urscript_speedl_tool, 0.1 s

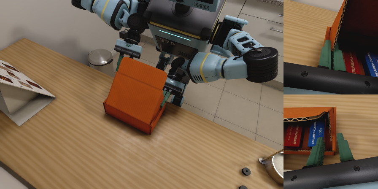R -67 519 544, -29 67 -68, -95 -11 29, 26. L 104 577 408, -47 23 -85, -88 0 48, 2. Base. Camera 1474, 3 78 62, 100 -4 0

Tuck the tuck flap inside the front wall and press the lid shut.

speedl(in_tool([0.069, 0.018, -0.137, 0.22, -0.23, -0.65]), a=5) # right
rq_move(194) # right
speedl(in_tool([0.000, 0.000, 0.000, 0.00, 0.00, 0.00]), a=5) # left
rq_move(255) # left
set_base([0.000, 0.000, 0.00])
